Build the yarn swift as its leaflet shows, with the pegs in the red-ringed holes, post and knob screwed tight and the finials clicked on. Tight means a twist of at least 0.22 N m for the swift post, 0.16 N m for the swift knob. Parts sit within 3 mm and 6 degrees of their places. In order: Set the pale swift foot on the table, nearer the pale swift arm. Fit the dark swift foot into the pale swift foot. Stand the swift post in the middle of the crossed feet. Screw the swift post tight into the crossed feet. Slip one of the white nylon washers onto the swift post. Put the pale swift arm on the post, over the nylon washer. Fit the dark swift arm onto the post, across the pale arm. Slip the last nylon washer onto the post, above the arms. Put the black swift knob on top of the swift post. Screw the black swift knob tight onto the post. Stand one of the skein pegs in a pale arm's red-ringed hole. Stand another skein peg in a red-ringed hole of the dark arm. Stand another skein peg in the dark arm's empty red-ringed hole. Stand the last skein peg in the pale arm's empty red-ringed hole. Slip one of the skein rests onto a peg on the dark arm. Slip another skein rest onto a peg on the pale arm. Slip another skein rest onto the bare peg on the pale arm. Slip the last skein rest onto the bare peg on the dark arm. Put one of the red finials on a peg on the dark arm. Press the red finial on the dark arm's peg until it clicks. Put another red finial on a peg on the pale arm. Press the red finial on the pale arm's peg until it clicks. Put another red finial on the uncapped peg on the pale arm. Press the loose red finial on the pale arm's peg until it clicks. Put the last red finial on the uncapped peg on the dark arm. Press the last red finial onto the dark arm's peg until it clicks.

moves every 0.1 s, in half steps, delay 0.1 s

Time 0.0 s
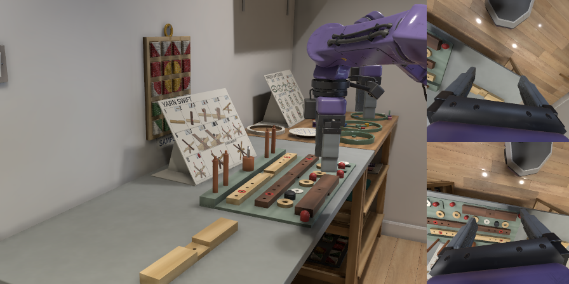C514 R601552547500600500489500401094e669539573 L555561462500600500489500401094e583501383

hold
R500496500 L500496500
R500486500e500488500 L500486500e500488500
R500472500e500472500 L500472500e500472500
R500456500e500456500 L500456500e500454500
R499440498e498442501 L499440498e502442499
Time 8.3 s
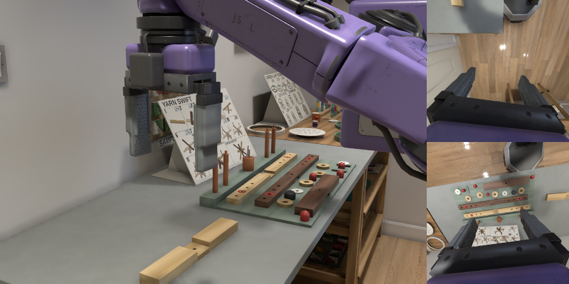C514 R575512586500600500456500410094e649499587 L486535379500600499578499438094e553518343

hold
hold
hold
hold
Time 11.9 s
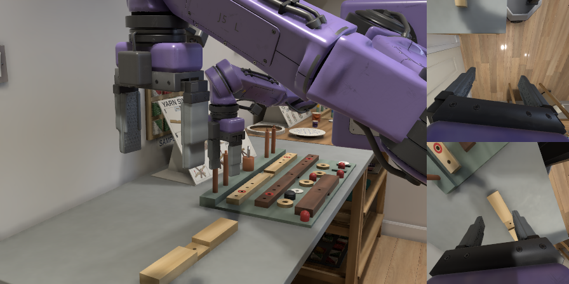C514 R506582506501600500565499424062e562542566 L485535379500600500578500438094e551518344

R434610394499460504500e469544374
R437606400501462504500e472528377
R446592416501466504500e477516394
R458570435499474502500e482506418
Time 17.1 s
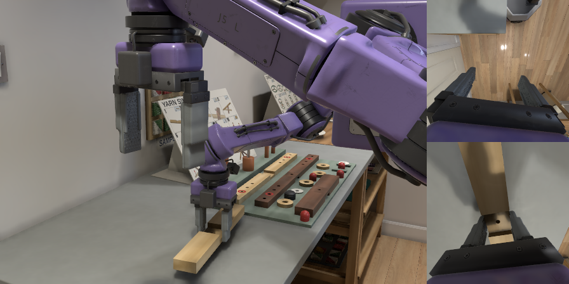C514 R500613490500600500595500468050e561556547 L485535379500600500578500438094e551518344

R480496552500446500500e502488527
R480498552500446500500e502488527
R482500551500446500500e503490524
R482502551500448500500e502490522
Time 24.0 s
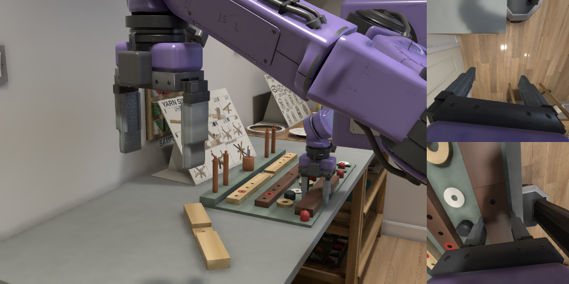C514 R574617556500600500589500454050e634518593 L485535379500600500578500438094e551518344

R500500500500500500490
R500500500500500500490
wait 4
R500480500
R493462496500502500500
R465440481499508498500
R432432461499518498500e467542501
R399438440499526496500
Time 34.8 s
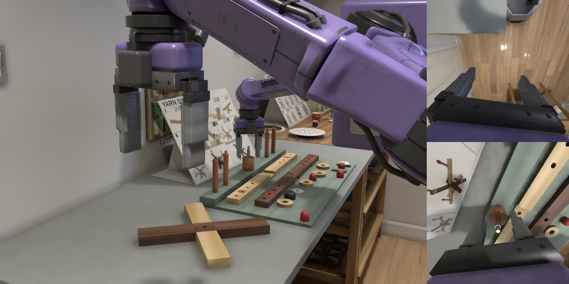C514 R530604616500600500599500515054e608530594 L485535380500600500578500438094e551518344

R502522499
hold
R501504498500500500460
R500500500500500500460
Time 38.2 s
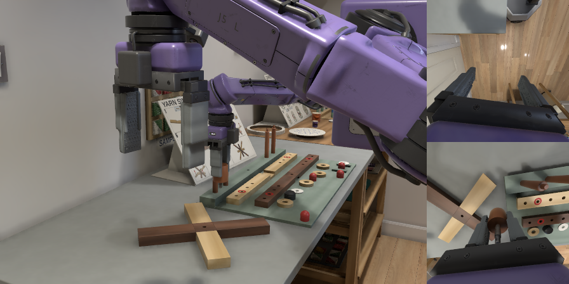C514 R504592535500600500539500592039e577540581 L485535380500600500578500438094e551518344

R459550358501448502500e428536404
R460548364499450502500e434532403
R466540383498458501500e448524413
R474532410498468501500e461518430
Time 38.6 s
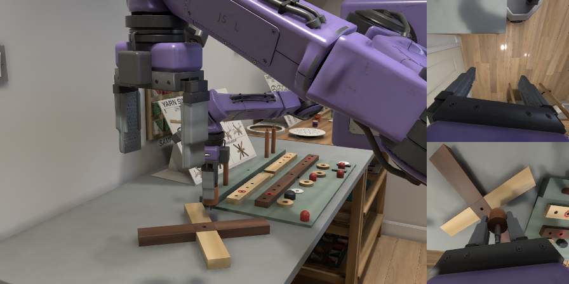C514 R498599514500600500514500599039e565545567 L485535379500600500578500438094e551518344

R484520444
R492510471
hold
hold
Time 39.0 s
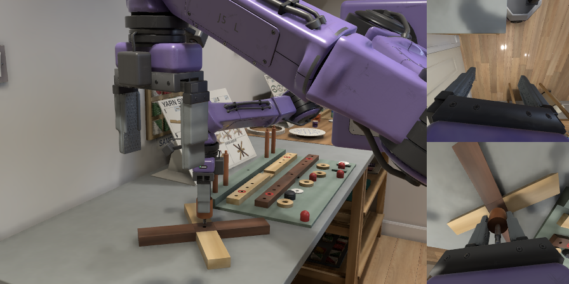C514 R495602505500600500503500600039e560547558 L485535379500600500578500438094e550518344

hold
hold
R498506501
R499514502
R499524502
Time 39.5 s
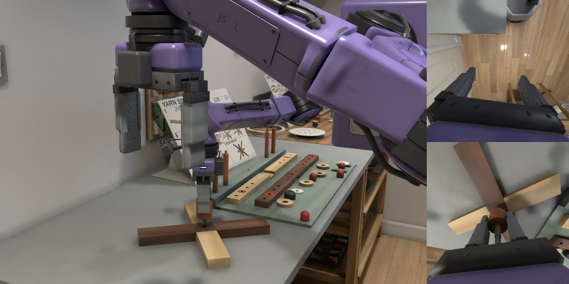C514 R495603505500600500503500600039e560547558 L485535379500600500578500438094e550518344

R501528502
R501528502
R500526500501506502500
R500518500501546502500e506512492
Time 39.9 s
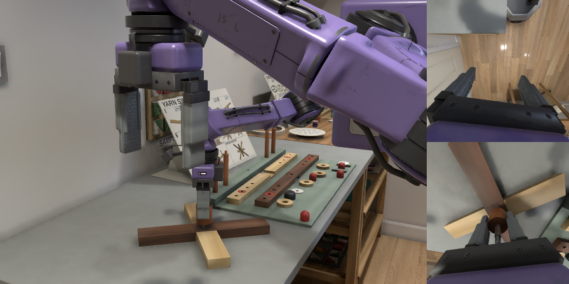C514 R495607505500600500503500600039e560548557 L485535379500600500578500438094e550518344

R502512499500592500500e506512492
R502504499500630500500e506510492
R502502499500650500500e503506495
R502502499500658500500e503506495
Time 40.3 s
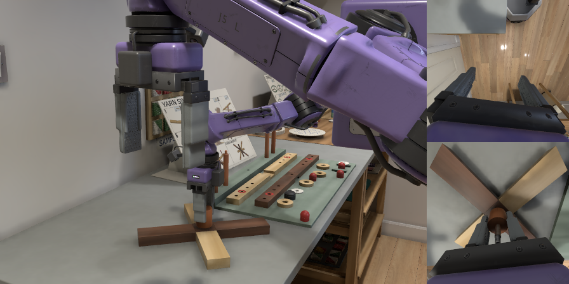C514 R495608505500600500553500585039e561550556 L485535379500600500578500438094e551518344

R502502499500662500500e503506495
R502502499500662500500e503506495
R502502499500662500500e503506495
R500502500500662500500e503506495
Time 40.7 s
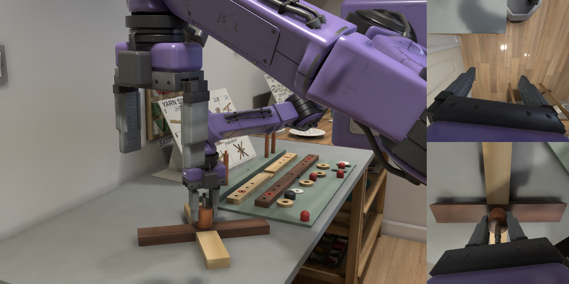C514 R495608505500600501598500518039e561551556 L485535380500600500578500438094e551518344

R500502500500664500500e503506497
R500502500500664500500e505508496
R500502500500664500500e505508496
R500502500500664500500e505508496
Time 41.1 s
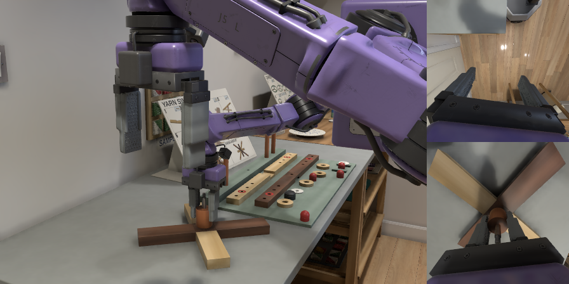C514 R495608505500600500579500439039e562552555 L485535379500600500578500438094e550518344

R500502500500664500500e505508496
R500502500500664500500e507508496
R500502500500662500500e507508494
R500502500500662500500e507508494
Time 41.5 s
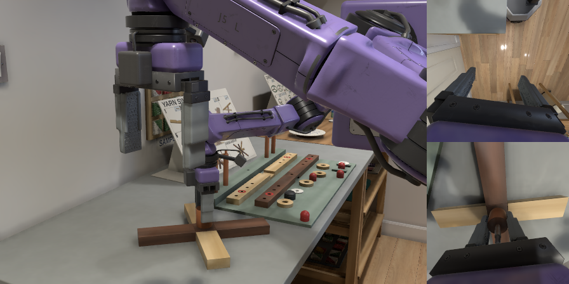C514 R495608505501600500518500402039e562552555 L485535379500600500578500438094e550518344

R500502500500662500500e507510494
R500502500500664500500e507510494
R500502500500656500500
R500502500500618500500e505508496
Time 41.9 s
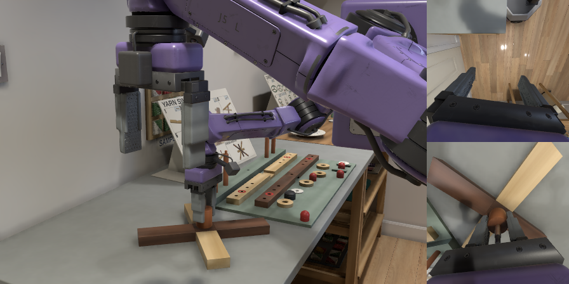C514 R495608505500600500440500420039e563554554 L485535379500600500578500438094e551518344

hold
hold
hold
hold
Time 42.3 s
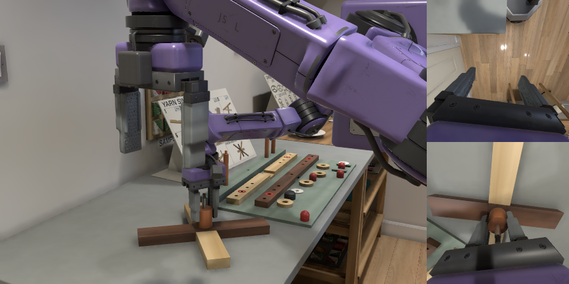C514 R495608505500600499413500450039e564554553 L485535379500600500578500438094e550518344

hold
R501502502500500500510
R501500502500492500500
R501500502500454500500e499496502
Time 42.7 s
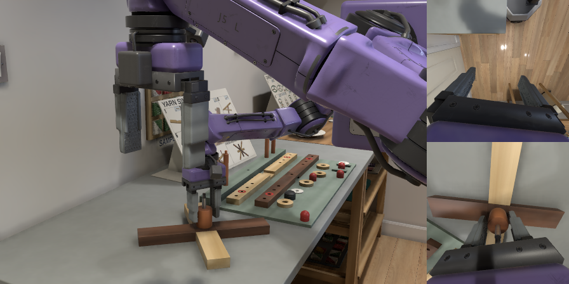C514 R495609505500600499413500451049e564555553 L485535379500600500578500438094e550518344

R500498500500410500500e497494503
R500498500500370500500e495492504
R500500500500350500500e495492506
R500500500500342500500e495490506
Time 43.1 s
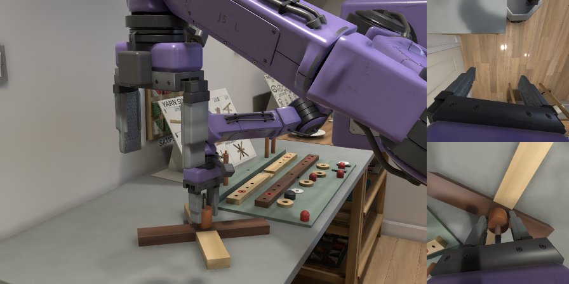C514 R495609505500600500441500419049e563554554 L485535379500600500578500438094e550518344

R500500500500340500500e495492506
R500500500500338500500e495492506
R500500500500338500500e495492506
R500500500500338500500e495492506
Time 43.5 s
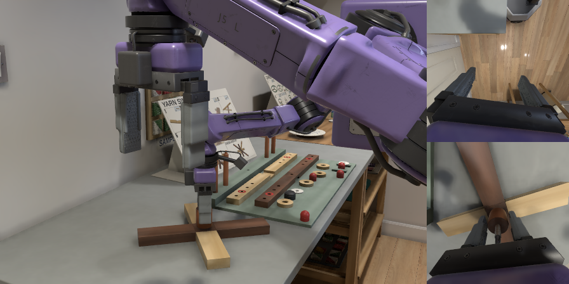C514 R495609505500600500529500404049e562552555 L485535379500600500578500438094e551518344

R500500500500338500500e497492505
R501500502500338500500e497494505
R501498502500338500500e497494505
R501498502500338500500e497494505
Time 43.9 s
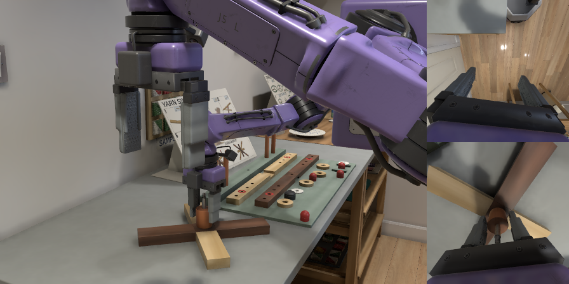C514 R495609505500600500590500457049e562551555 L485535379500600500578500438094e551518344

R500500500500338500500e497494505
R500500500500338500500e497494505
R500500500500338500500e497494505
R500500500500338500500e497494505
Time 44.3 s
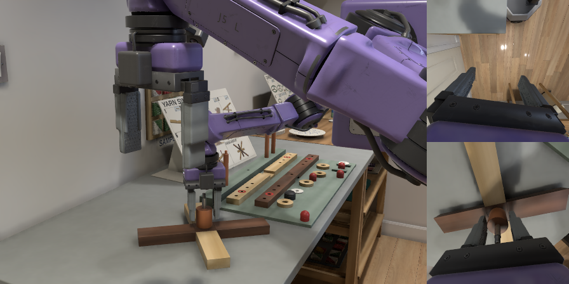C514 R495609505500600500596500528049e562551556 L485535379500600500578500438094e551518344

R500500500500338500500e499496504
R500500500500338500500e499496504
R500500500500338500500e499496504
R500500500500338500500e499496504
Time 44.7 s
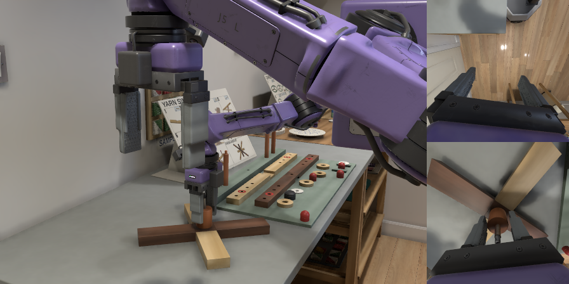C514 R495609505500600500545500590049e561550556 L485535379500600500578500438094e550518344

R500500500500338500500e499496504
R500500500500338500500e499496502
R500500500500344500500
R500500500500384500500e499496502
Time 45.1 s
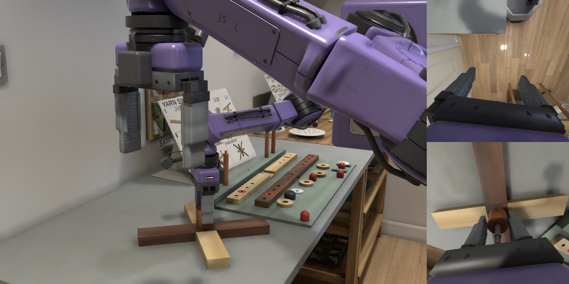C514 R495609505500600500464500593049e561549557 L485535379500600500578500438094e550518344

R500500500500428500500
hold
R500500500500488500460
R500498500500496500460
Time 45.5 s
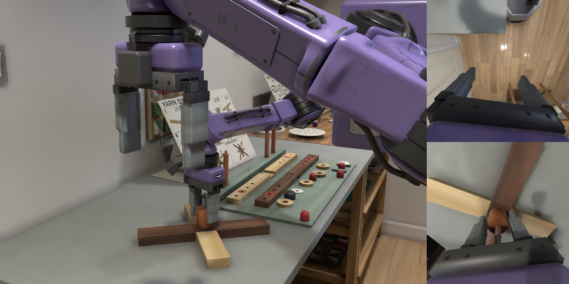C514 R495609505500600500430500571049e561549557 L485535379500600500578500438094e550518344

R500498500500500500460
hold
R500500500500508500500
R500500500500546500500e502502499
R500500500500592500500e503504497
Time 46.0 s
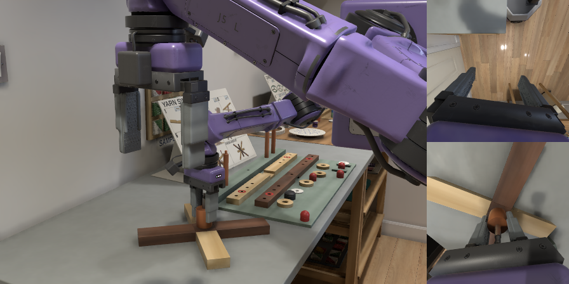C514 R495609505500600500430500571038e561549557 L485535379500600500578500438094e550518344

R500500500500630500500e503506497
R500500500500650500500e503506497
R500500500500658500500e503506497
R500500500500662500500e503506497
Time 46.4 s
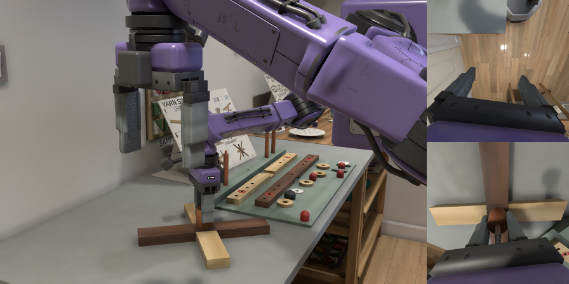C514 R495609505500600500485500599038e561550557 L485535379500600500578500438094e550518344

R500500500500664500500e503504497
R500500500500664500500e503504497
R500500500500664500500e503504497
R500500500500664500500e503506497
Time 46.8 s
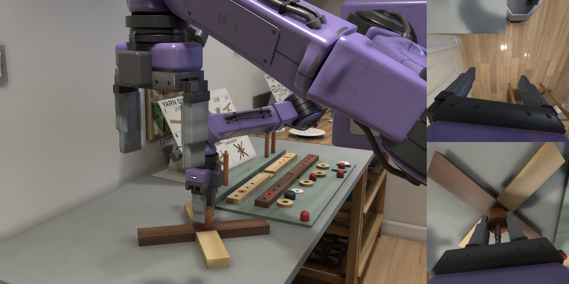C514 R495609505500600500563500577038e561550556 L485535379500600500578500438094e550518344

R500500500500664500500e503506497
R500500500500662500500e505506496
R500500500500662500500e505506496
R500500500500662500500e505506496
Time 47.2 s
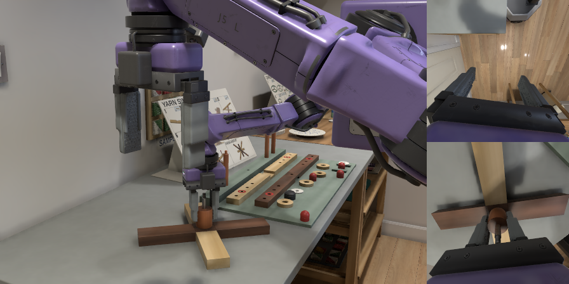C514 R495609505500600500600500505038e562551555 L485535379500600500578500438094e550518344

R500500500500664500500e505506496
R500500500500664500500e505506496
R500500500500664500500e505508494
R500500500500664500500e505508494
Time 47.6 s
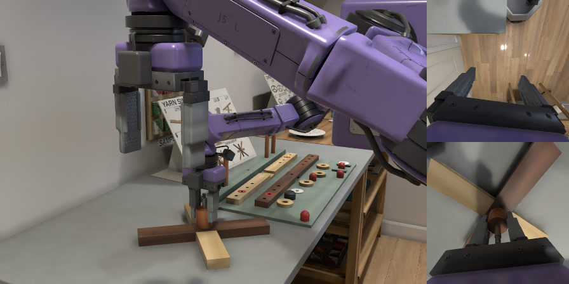C514 R495609505500600500578500437038e562552555 L485535379500600500578500438094e551518344

R500500500500662500500e505508494
R500500500500662500500e505508494
R500500500500662500500e505508494
R500500500500664500500e505508494
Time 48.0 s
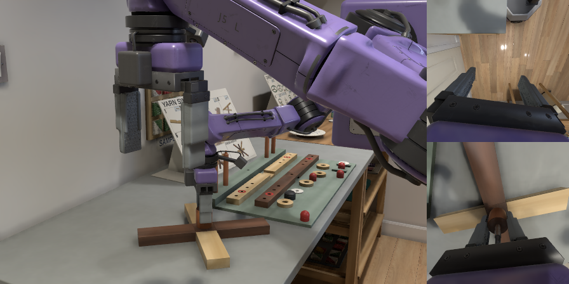C514 R495609505500600500496500400038e563553554 L485535379500600500578500438094e551518344

R500500500500664500500e504510493
R500500500500664500500e506510492
R500500500500664500500
R500500500500656500500e506510492
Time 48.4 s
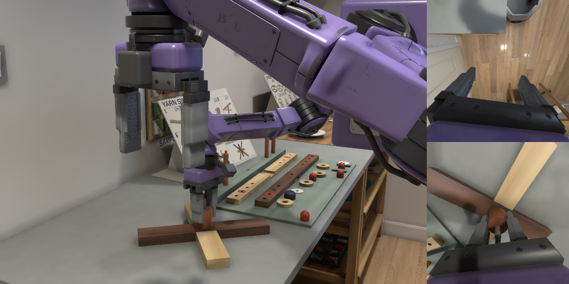C514 R495609505500600500423500436038e564555553 L485535379500600500578500438094e551518344

R500500500500616500500
R500500500500572500500
hold
hold
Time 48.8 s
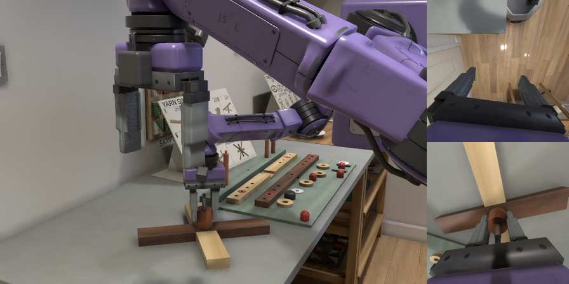C514 R495609505500600500401500490038e564555552 L485535379500600500578500438094e550518344

hold
hold
hold
R500500500500500500510
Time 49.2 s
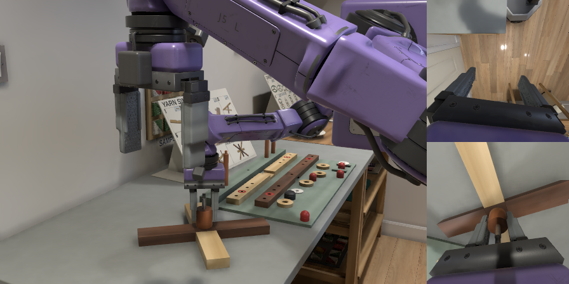C514 R495609505500600500400500493038e564555552 L485535379500600500578500438094e550518344

hold
R500500500500492500500
R500500500500454500500e499498502
R501500502500408500500e497494505
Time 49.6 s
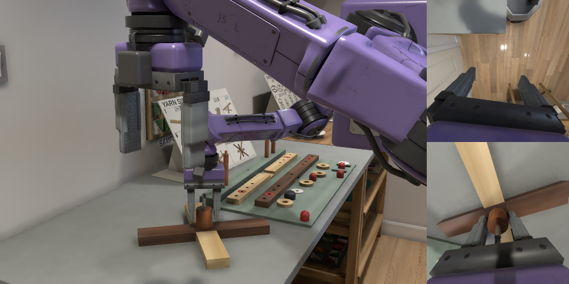C514 R495609505500600500401500489048e564555552 L485535379500600500578500438094e551518344

R501500502500370500500e495492506
R502500501500348500500e496490507
R502500499500342500500e493490506
R502500499500338500500e493492506
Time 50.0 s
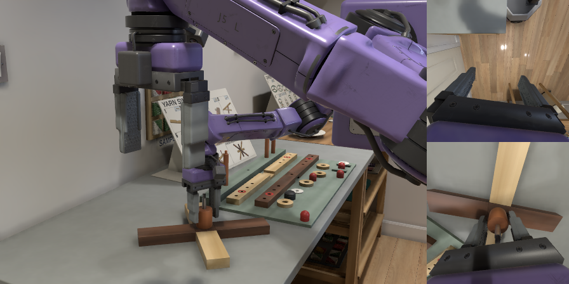C514 R495609505500600500431500428048e564554553 L485535379500600500578500438094e551518344

R500498500500338500500e493492506
R500500500500336500500e493492504
R500498500500338500500e493492504
R500500500500338500500e493492504
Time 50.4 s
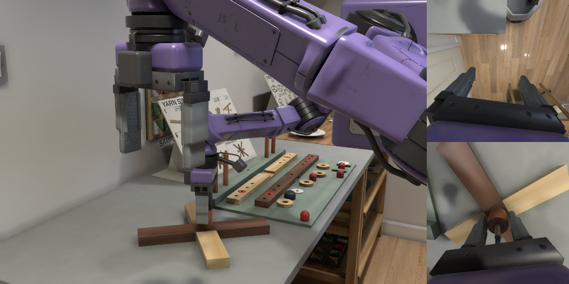C514 R495609505500600500496500400048e563553554 L485535379500600500578500438094e551518344

R500500500500338500500e495492504
R500500500500336500500e495492504
R501500502502336499500e495492504
R501500502502336499500e495494504
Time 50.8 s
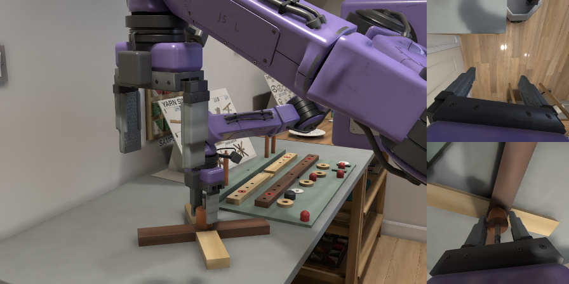C514 R495609505500600500578500438048e562552555 L485535379500600500578500438094e551518344

R501500502500338500500e495494506
R500500500500338500500e497494505
R500500500500338500500e497494505
R500500500500338500500e497494505
